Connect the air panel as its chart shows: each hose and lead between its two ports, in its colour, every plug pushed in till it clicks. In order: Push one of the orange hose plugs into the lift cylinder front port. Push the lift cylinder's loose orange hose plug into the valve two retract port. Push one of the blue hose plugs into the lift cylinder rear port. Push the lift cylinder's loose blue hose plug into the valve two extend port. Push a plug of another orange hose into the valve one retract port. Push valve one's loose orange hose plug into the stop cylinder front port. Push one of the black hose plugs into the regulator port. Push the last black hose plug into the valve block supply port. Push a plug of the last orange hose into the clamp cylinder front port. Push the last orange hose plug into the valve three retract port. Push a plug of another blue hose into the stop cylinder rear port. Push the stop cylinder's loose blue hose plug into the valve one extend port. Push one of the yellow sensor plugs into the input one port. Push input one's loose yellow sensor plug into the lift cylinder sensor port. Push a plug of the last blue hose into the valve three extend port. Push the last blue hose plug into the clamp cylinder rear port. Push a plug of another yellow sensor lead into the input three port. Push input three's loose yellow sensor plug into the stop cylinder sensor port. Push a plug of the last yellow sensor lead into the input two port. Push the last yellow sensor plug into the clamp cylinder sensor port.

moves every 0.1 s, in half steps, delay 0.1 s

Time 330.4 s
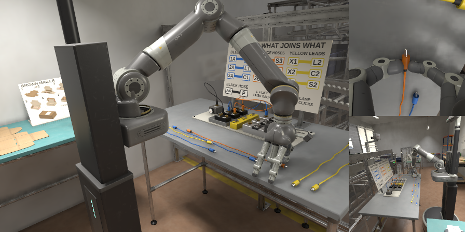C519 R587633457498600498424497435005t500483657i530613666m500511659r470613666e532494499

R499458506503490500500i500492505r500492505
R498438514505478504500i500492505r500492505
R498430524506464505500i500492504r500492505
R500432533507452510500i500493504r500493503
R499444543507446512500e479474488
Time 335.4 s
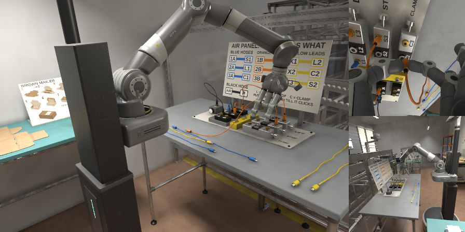C519 R598601518487598514428500431006t500483659i530595676m500512661r470595676e520488514

R500544500501510502500
R500528500
R498516501
hold
R500500500
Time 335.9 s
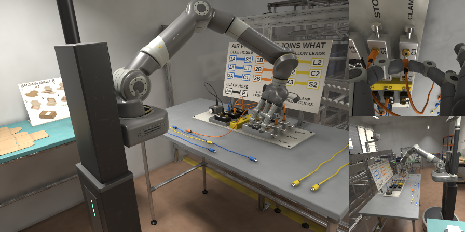C519 R599611519487598516421500439006t500483659i530595676m500512661r470595676e523493515

hold
hold
hold
hold
hold
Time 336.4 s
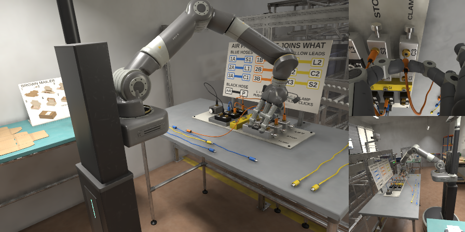C519 R599611519487598516421500439006t500483659i530595676m500512661r470595676e523493515

hold
hold
hold
hold
R500504500494500502500
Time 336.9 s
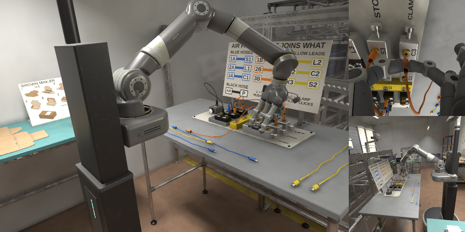C519 R599611519487598516421500439006t500483659i530595676m500512661r470595676e523493515

R501506502490500503500
R500510503492500503500
R500512500
R500512497
R500512500
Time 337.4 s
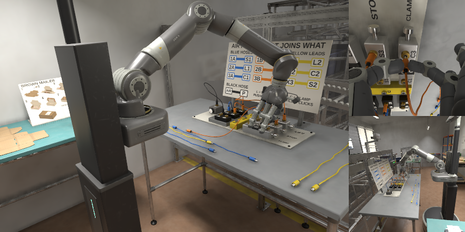C519 R599613519485598511421495439006t500483659i530595676m500512661r470595676e524496517

hold
hold
hold
hold
hold
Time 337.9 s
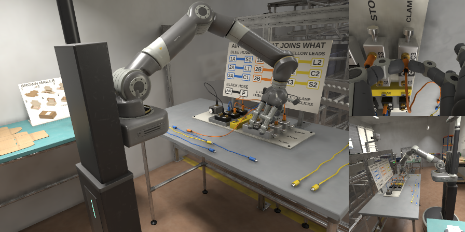C519 R599614519485598512421495439005t500483659i530595676m500512661r470595676e524496517

hold
hold
hold
hold
hold
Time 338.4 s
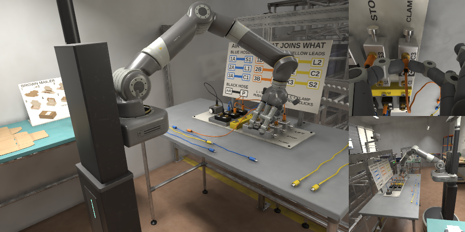C519 R599614519485598512421495439005t500483659i530595676m500512661r470595676e524496517

hold
R500510500
R500518500
R500522500
R500522500
R500526500
